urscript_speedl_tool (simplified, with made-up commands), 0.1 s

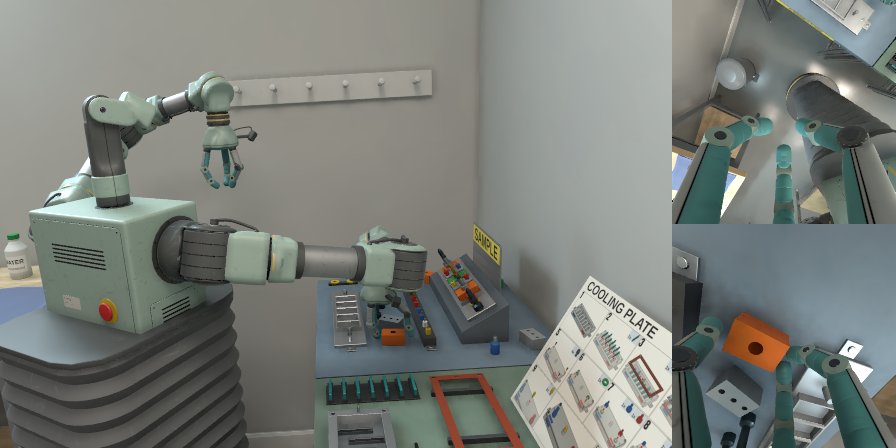R 80 623 1285, 0 100 0, -99 0 12, 51, tips 0 -78 146, 10 6 146, -10 6 146. L -308 231 1417, 0 100 0, 87 0 -49, 29, tips 0 23 147, 19 -11 146, -19 -11 146. Base. Camera 1502, -1 25 97, 100 6 0

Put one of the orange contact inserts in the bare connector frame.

right: speedl(in_tool([0.000, 0.000, 0.000, 0.00, 0.00, 0.00]), a=5)
right: rq_move(177)
right: set_thumb([0.000, 0.000, 0.000])
right: set_index([0.000, 0.000, 0.000])
right: set_middle([0.000, 0.000, 0.000])
left: speedl(in_tool([0.000, 0.000, 0.000, 0.00, 0.00, 0.00]), a=5)
left: rq_move(202)
left: set_thumb([0.000, 0.000, 0.000])
left: set_index([0.000, 0.000, 0.000])
left: set_middle([0.000, 0.000, 0.000])
set_base([0.000, 0.000, 0.00])
